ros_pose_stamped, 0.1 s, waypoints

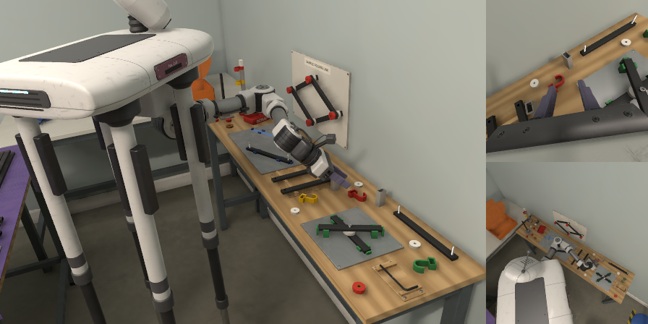R 279 -565 92, 26 -70 -67, -93 -36 2, 42. Base. Camera -767 -731 723, 80 38 -47, 39 -92 -9
pose: {position: {x: 0.2792, y: -0.5645, z: 0.0922}, orientation: {x: 0.754, y: -0.514, z: 0.332, w: 0.238}}
gripper: {position: 0.0421}
base: {forward: 0.0000, left: 0.0000, turn_left: 0.000}

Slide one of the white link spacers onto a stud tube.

pose: {position: {x: 0.2312, y: -0.6262, z: 0.0951}, orientation: {x: 0.767, y: -0.493, z: 0.341, w: 0.230}}
base: {forward: -0.0001, left: -0.0001, turn_left: 0.000}
